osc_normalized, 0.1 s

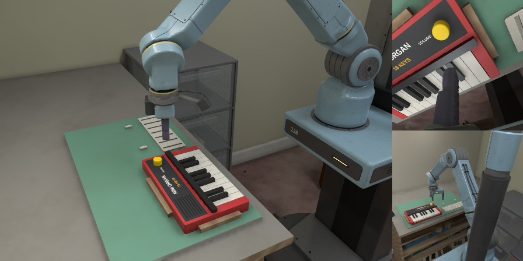R 609 -29 110, -1 -2 -100, -35 -94 3, 70. Base. Camera 855 626 514, -39 -78 -49, -90 44 0

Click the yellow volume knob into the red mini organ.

[-0.103, 0.002, 0.091, 0.007, -0.001, 0.000, -0.99, 0.000, 0.000, 0.000]
